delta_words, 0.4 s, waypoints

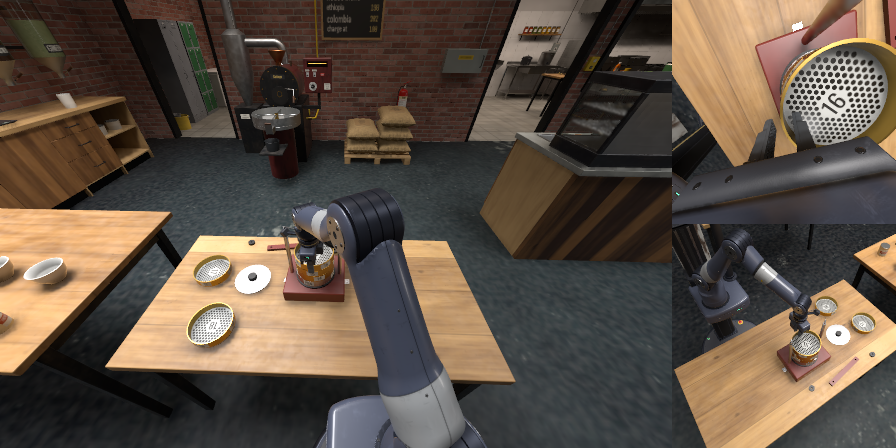R -85 624 511, 0 100 0, 3 0 100, 26. Base. Camera 814, 0 64 77, 100 0 0

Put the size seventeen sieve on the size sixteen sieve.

R up 11 open 8
